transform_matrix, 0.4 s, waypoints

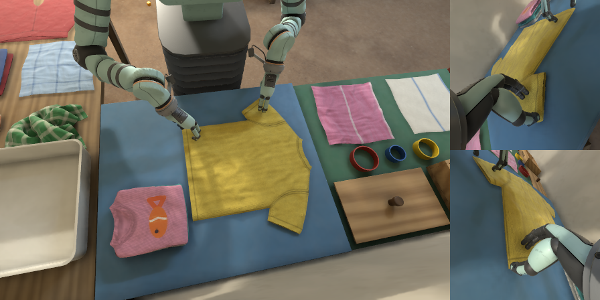R 409 -101 20, 0 0 -100, 67 75 0, 40, tips 13 13 104, 18 65 105, 3 65 105. L 330 164 21, 1 0 -100, -96 27 0, 40, tips 12 -13 104, 18 -66 105, 4 -65 105. Base. Camera 758 -77 681, -37 12 -92, 17 98 6
right matrix: -0.745 0.667 -0.003 0.409 0.667 0.745 -0.001 -0.101 0.001 -0.002 -1.000 0.020; gripper: 0.040; thumb: 0.013 0.013 0.104; index: 0.018 0.065 0.105; middle: 0.003 0.065 0.105
left matrix: -0.267 -0.964 0.005 0.330 -0.964 0.267 0.002 0.164 -0.003 -0.004 -1.000 0.021; gripper: 0.040; thumb: 0.012 -0.013 0.104; index: 0.018 -0.066 0.105; middle: 0.004 -0.065 0.105
base: 0.000 0.000 0.000

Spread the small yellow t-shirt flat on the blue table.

right matrix: -0.745 0.667 -0.002 0.410 0.667 0.745 -0.001 -0.099 0.001 -0.002 -1.000 0.011; index: 0.018 0.066 0.105
left matrix: -0.267 -0.964 0.005 0.331 -0.964 0.267 0.001 0.164 -0.003 -0.005 -1.000 0.012
